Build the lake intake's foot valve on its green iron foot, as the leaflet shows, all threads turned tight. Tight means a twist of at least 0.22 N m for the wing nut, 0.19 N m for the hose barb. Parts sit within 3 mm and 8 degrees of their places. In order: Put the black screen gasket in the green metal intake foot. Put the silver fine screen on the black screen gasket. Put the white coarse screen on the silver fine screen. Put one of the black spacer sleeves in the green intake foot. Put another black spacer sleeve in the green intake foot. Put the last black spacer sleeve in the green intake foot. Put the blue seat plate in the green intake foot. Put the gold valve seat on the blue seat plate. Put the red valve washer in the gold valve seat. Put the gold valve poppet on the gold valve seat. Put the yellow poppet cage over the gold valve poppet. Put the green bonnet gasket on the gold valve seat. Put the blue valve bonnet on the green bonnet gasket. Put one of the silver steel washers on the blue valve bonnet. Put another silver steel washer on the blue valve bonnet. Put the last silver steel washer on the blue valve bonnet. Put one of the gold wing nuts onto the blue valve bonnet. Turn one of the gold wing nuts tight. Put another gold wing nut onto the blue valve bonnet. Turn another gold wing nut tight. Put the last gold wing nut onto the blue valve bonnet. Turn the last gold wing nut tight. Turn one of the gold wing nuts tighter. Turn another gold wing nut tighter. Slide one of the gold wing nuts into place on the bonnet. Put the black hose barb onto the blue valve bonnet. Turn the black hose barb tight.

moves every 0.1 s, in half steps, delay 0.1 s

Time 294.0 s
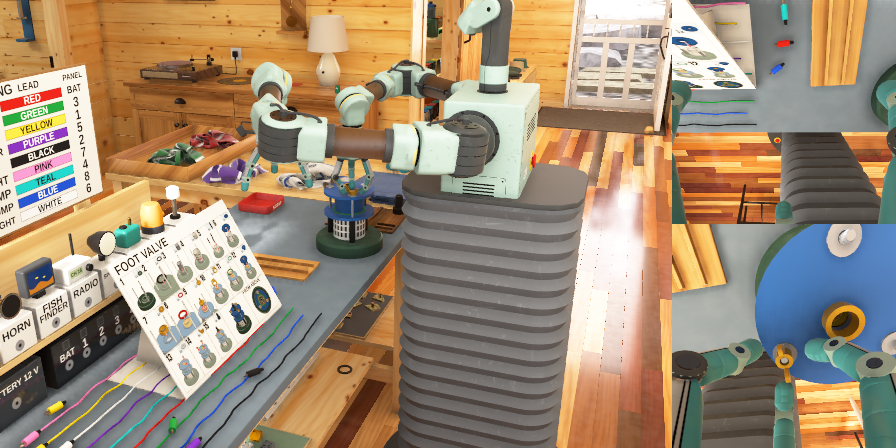C522 R513657718500600500580500561042t500471646i525515646m475515647e557590772 L465631659500600500488500599142t500588644i576456643m424456643e476587591

R502498501500354500500
R502496501500354500500
R502496499500354500500
R502496499500356500500
R502498499500354500500
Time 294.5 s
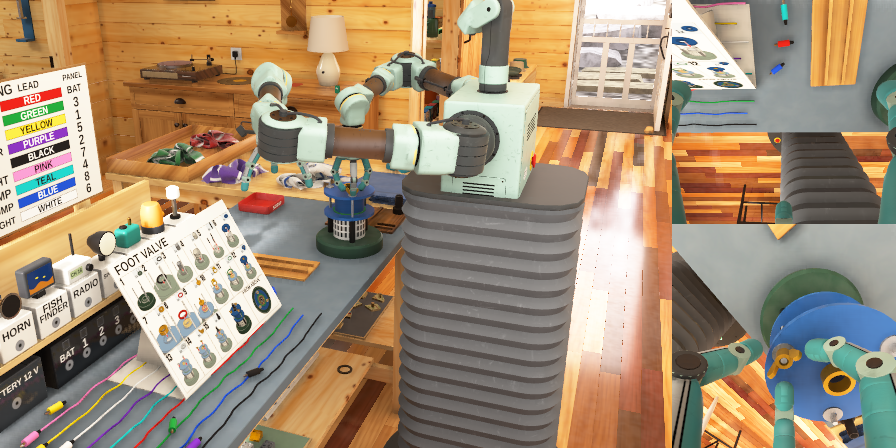C522 R513657718500600500474500597042t500471646i525515646m475515647e557582771 L465631659500600500488500599142t500588644i576456643m424456643e476587591

R502498499500354500500
R502498499500354500500
R500498500500354500500
R498498499500354500500
R496498501500354500500
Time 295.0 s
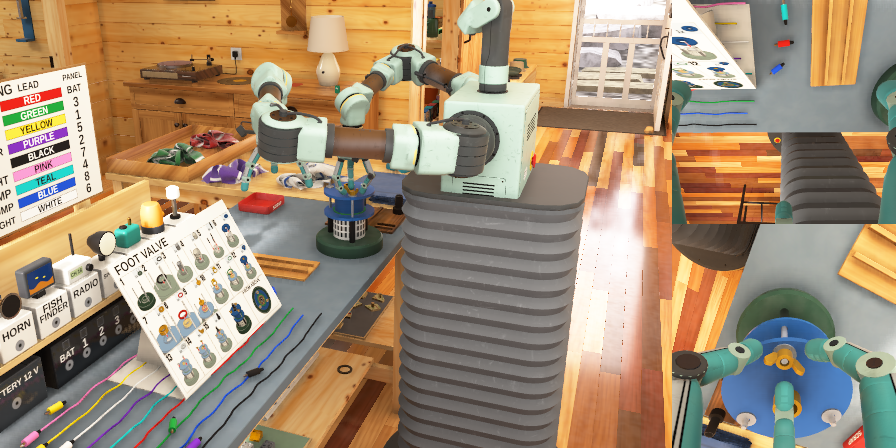C522 R513657718500600500403500523042t500471646i525515646m475515647e556577770 L465631659500600500488500599142t500588644i576456643m424456643e476587591

R496496499500384500500
R498496499500430500500
hold
hold
hold
